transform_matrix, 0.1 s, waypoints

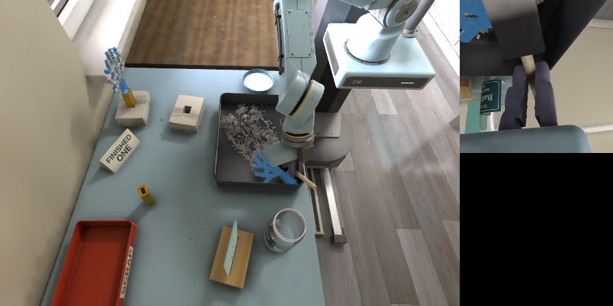R 584 -331 64, 37 15 -91, -38 92 0, 9. Base. Camera 865 -498 614, -51 0 -86, -2 100 1
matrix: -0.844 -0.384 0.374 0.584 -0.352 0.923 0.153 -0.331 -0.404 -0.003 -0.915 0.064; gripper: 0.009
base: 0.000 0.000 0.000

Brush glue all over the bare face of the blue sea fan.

matrix: -0.856 -0.323 0.405 0.598 -0.292 0.946 0.138 -0.328 -0.428 0.000 -0.904 0.064; gripper: 0.000
